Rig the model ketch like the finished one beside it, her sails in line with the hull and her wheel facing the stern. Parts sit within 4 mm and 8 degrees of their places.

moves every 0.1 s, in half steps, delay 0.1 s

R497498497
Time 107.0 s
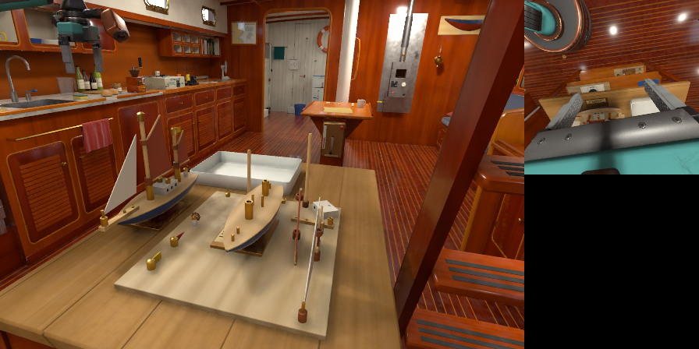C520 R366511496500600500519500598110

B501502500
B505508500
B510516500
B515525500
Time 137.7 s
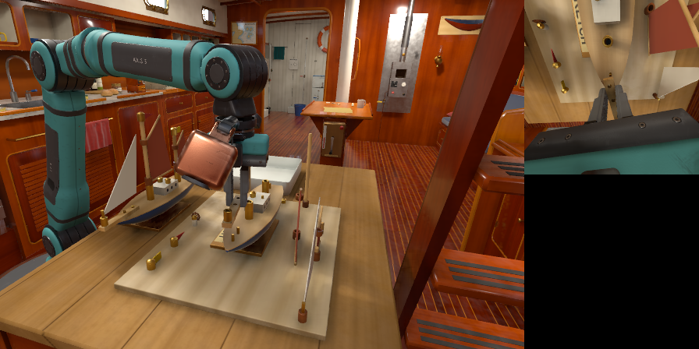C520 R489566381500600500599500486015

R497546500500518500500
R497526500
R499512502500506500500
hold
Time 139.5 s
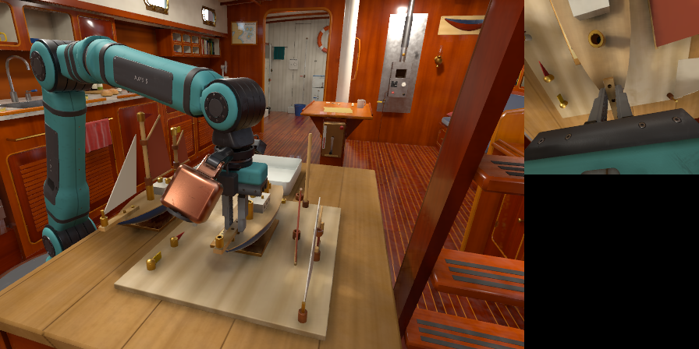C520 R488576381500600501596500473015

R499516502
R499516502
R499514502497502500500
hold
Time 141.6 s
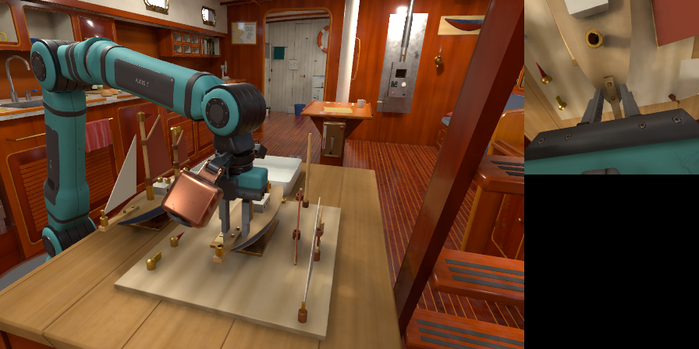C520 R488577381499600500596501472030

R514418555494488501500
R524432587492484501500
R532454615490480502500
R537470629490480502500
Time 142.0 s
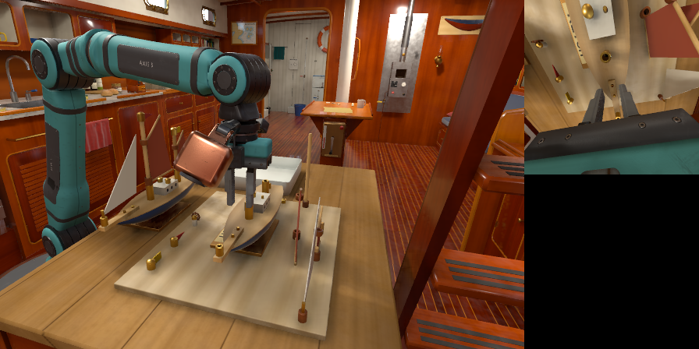C520 R491565389499600497598500478027

R539484636490480502500
R539494638490480502500
R539500638490478500500
R539506638490478500500
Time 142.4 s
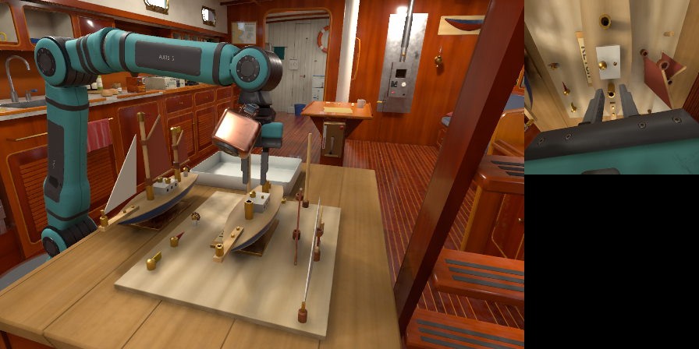C520 R497563410498600491599501489027

R540512637490478500500
R540516637490480500500
R543522637490480500500
R543528634491478498500
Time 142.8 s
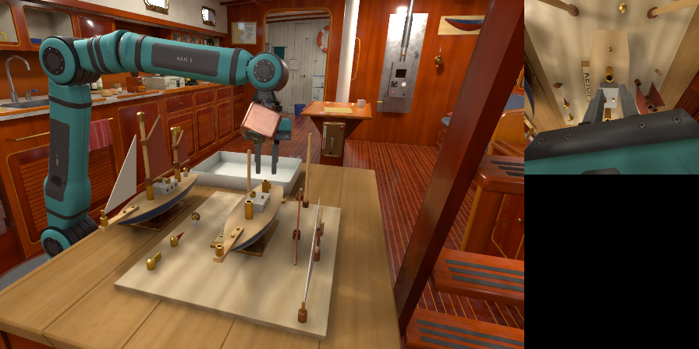C520 R504565431500599485600500501027

R544540629491478498500
R542552622491478498500
R540574606491480498500
R538588583491480498500
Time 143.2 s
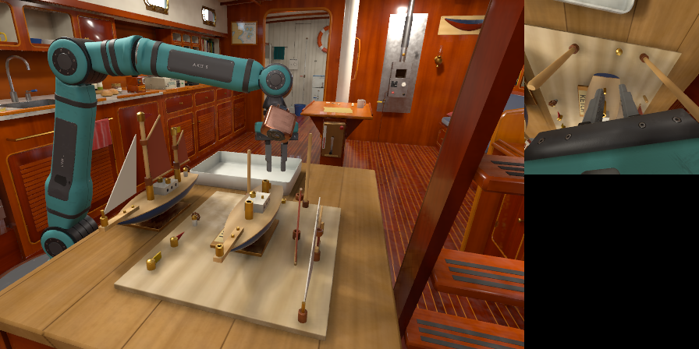C520 R511572451502598480599500513027

R529594550494482498500
R519588524494484498500
R511568506
R505550497497492497500
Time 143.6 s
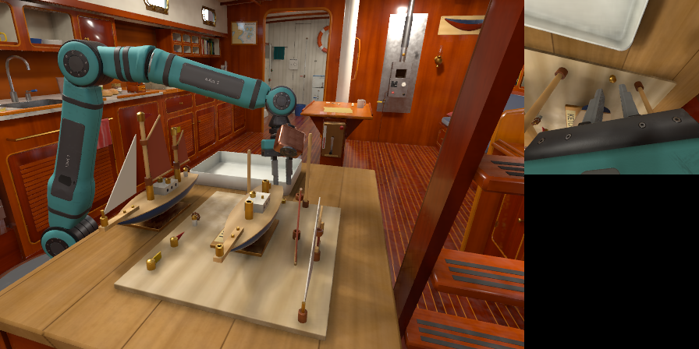C520 R516586459505597476598500522027

hold
R500512497
hold
hold
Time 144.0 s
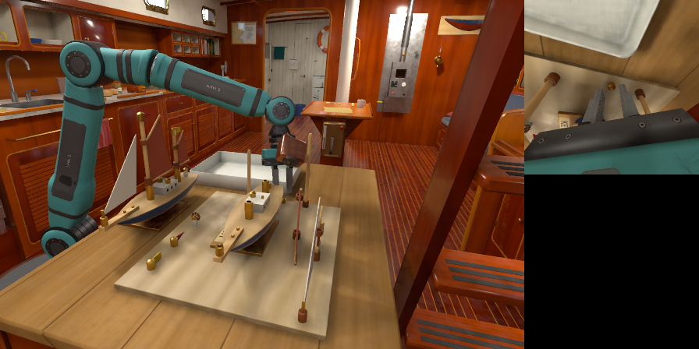C520 R517591459506597475597500525027

R498498499
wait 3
R497498497
hold
R498498496
hold
hold
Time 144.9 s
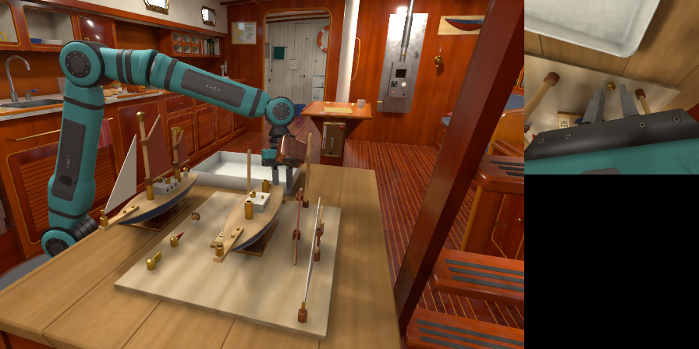C520 R517591458507597475597500525027

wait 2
R498510496
R498524493
R499532492
R499530492
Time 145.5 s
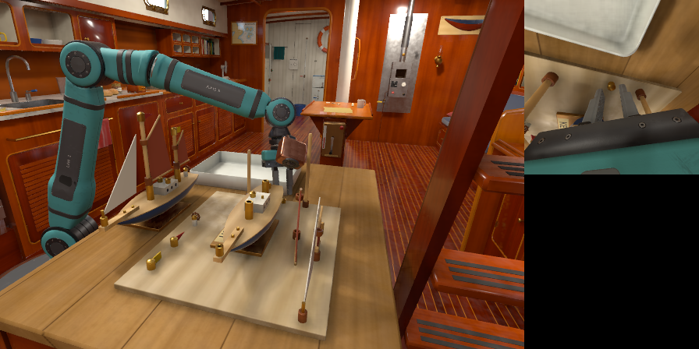C520 R517593458507597475597500525027

R499518494
hold
hold
hold
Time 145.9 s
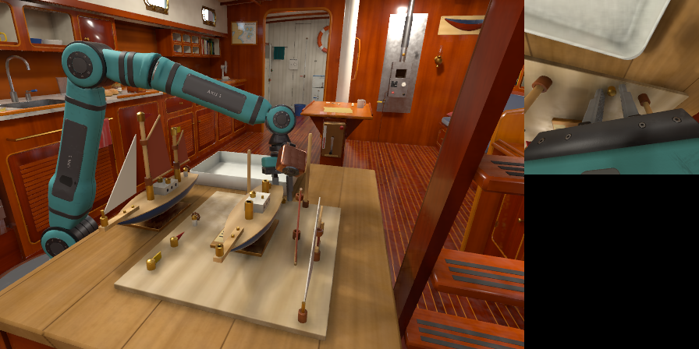C520 R517597457506597475597500525027

R498498499500500500485
hold
hold
hold
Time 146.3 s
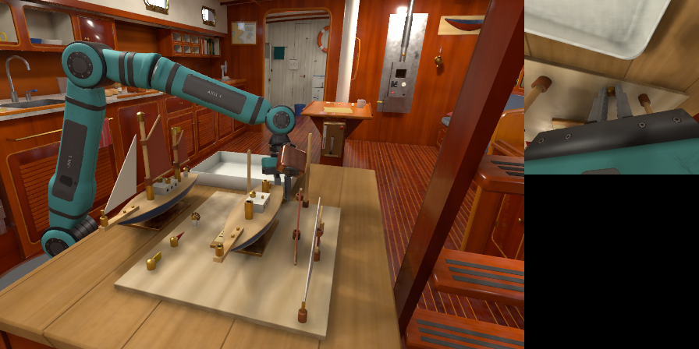C520 R517597457506597475597500525015

hold
R499498502500500500495
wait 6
R497478500
R497456500
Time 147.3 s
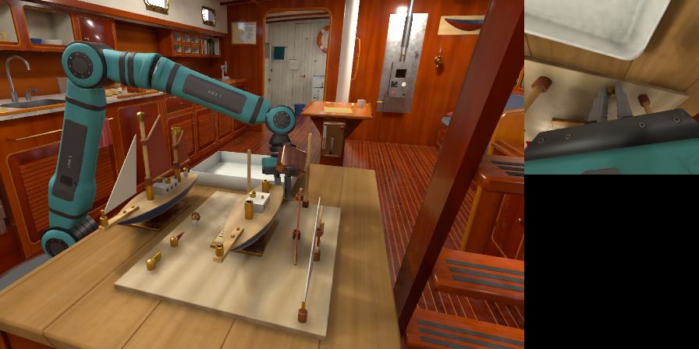C520 R517597457506597475597500525015

R498420499500498500500
R498392496500492500500
R496372489500480500500
R492364478500468500500
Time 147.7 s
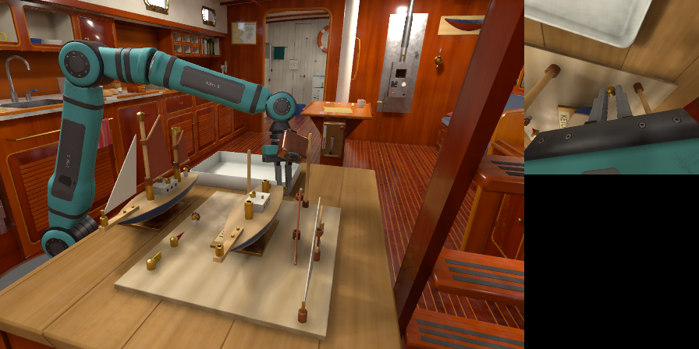C520 R517585457507597475596500527015

R486368460500458500500
R479380441500454500500
R469404415500452500500
R462432396500452500500
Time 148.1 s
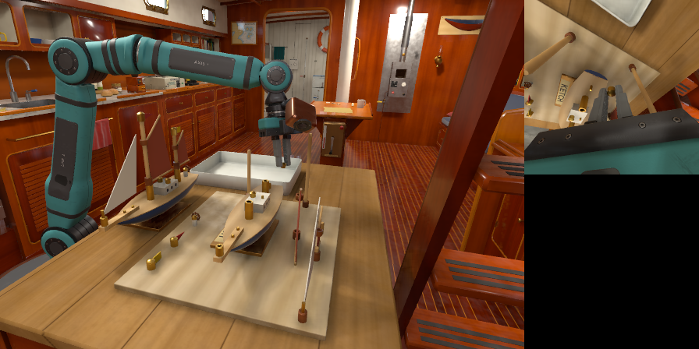C520 R515566450511597477588500547015

R456466381500452500500
R452494375498452499500
R453520378498454499500
R455536385498456499500
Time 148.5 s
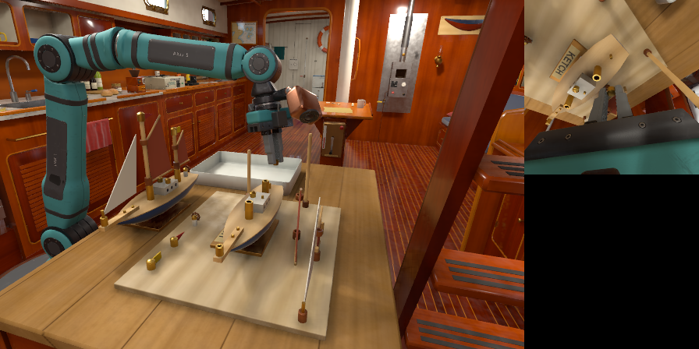C520 R509560432517597481573500568015

R461542403500460500500
R468546422500466500500
R479540447500474500500
R485532467500482500500
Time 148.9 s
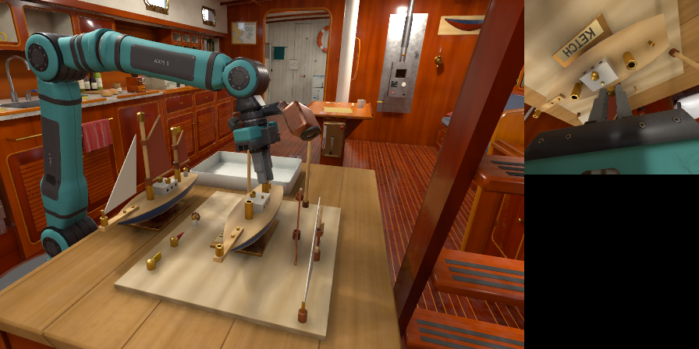C520 R503567417521597486557500582015

R491518485
hold
hold
hold
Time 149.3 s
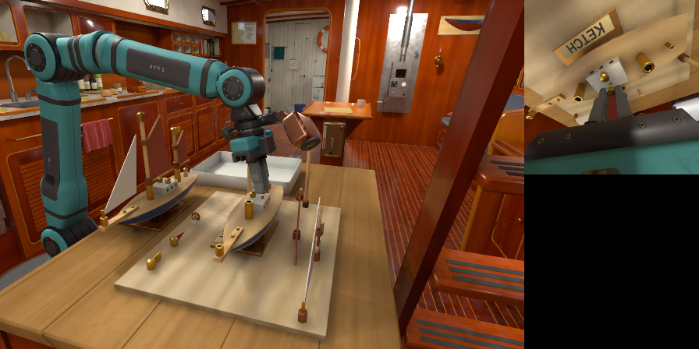C520 R502571414521597487552500585015

R499498502
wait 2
R499502502
R499506502
R499510502
R499512502
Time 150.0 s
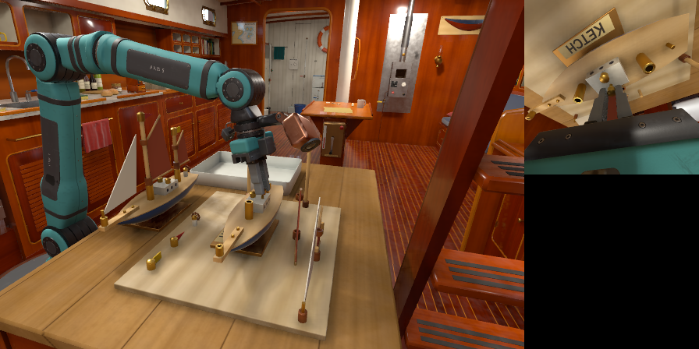C520 R502572414521597487552500585015

R499512502
R499510502498500499500
R499508502
hold
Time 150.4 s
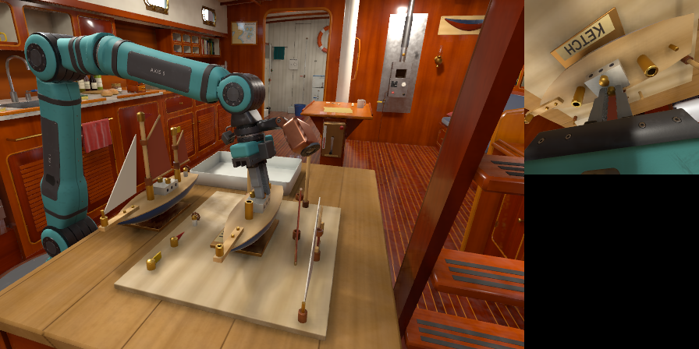C520 R502574414522597487552500585015

hold
hold
R497500500500500500513
hold
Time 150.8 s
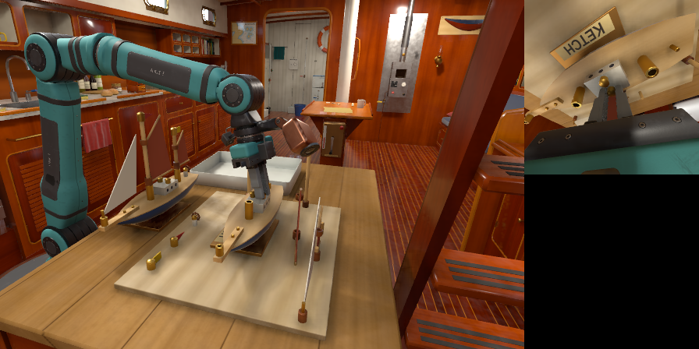C520 R502574414522597486552500585015

hold
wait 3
R496484505
R493472505
R489458507
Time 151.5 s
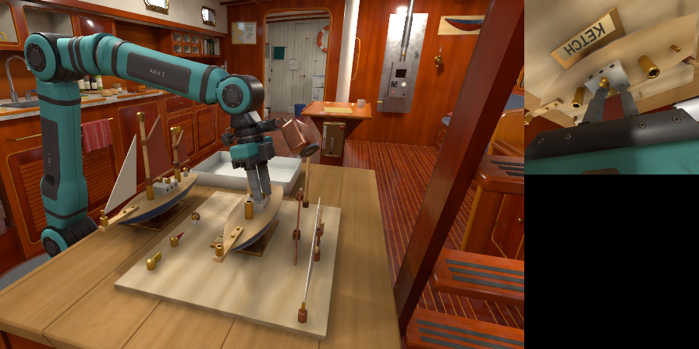C520 R502574414522597486552500585028

R488454508
R489458507
R492466506
hold
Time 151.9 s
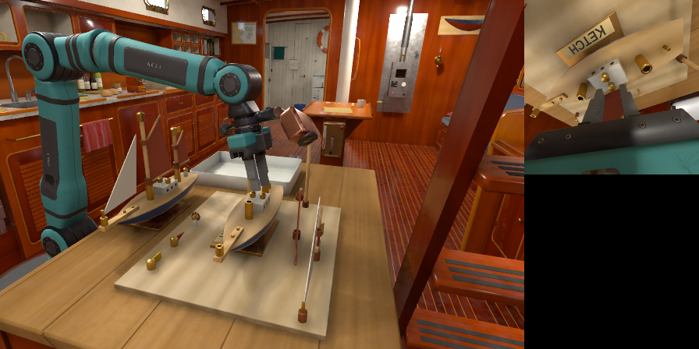C520 R500568415522597486552500585028

hold
hold
R497496500
hold
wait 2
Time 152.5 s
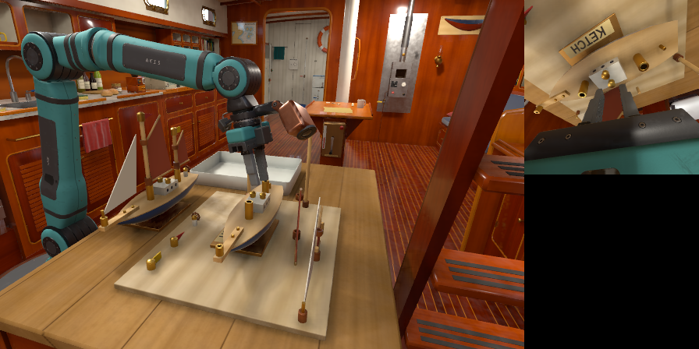C520 R500566415522597486552500585028

hold
R499498504
B500499500
R501498508 B500497500
R501498511 B500495500
R501498514 B499494500
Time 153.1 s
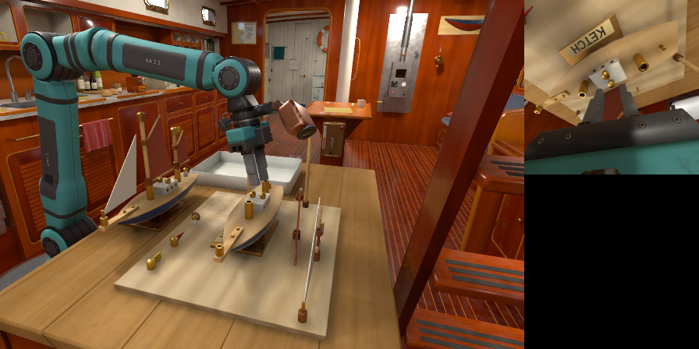C520 R500566415522597486552500585028

R502498517 B499493500
R503496521 B499491501
R505496522 B499490501
R507498526 B499489500
